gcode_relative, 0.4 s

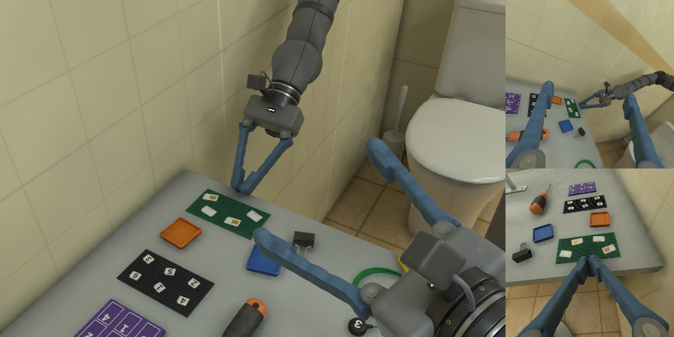R 555 123 18, 28 77 -57, 94 -33 1, 0. L 417 398 258, 66 -75 -7, -68 -64 36, 124. Camera 423 743 568, 14 -77 -63, -99 -17 -1

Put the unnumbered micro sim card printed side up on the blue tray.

T1 G91 G1 X0.6 Y-0.1 Z6.6 A0.2 B1.1 C-0.9 S11.7
